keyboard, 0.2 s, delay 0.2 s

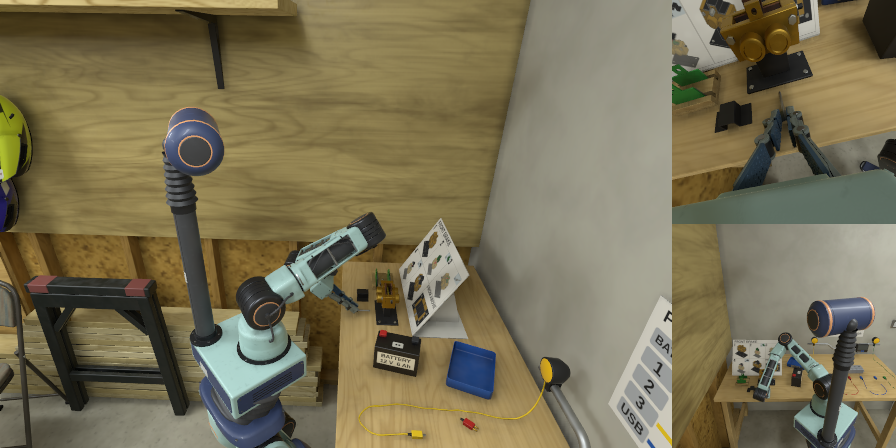R 76 906 1139, 75 66 -3, -4 0 -100, 11. Camera 1781, 1 44 90, 100 -2 0

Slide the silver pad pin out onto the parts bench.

> z21
